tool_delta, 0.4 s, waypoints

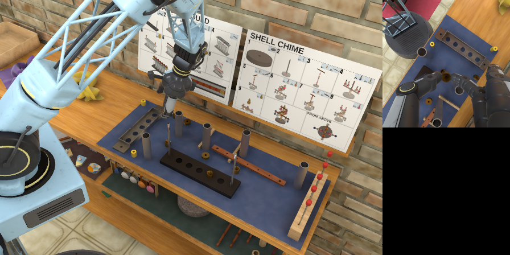R -81 893 1008, -32 95 1, 1 0 100, 18, tips 0 -22 175, 30 103 173, 0 19 177, -30 103 173. Camera 1078, 1 70 72, 100 -1 0

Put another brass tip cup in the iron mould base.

R440436491502500493485t500512496i500506496m500481492r500506496
